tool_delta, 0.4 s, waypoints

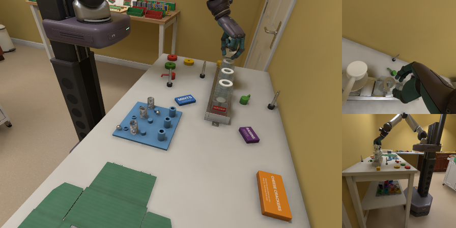R 251 263 723, 0 100 0, 79 -1 -62, 25, tips 15 27 124, 24 67 125, 7 67 126, -10 41 65, -22 40 59. Base. Camera 1289, 4 63 78, 100 -7 0

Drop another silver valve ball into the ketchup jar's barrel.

R330455511501500536500t500500500i500500500m500500500r500500500l500500500 B500500500
